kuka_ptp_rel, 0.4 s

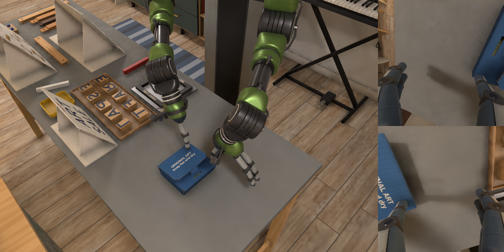R joints -33 0 83 21 -56 139, 415 26 58, -4 -10 -99, -40 -91 11, 126, tips 0 -76 145, 12 74 147, -12 73 147. L joints 10 3 81 26 -92 72, 466 269 62, 3 22 -97, -13 -97 -22, 126, tips 0 76 145, 12 -74 147, -12 -74 147. Torso joints 819. Base. Camera 970 445 845, -56 -37 -74, -51 86 -3

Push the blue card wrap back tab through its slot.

R: PTP_REL {A1 -0.88, A2 1.09, A3 -1.12, A4 -0.44, A5 0.33, A6 0.97}
L: GRIP(117.1)
L: SET_thumb({thumb_x 0.0, thumb_y -1.5, thumb_z 0.7})
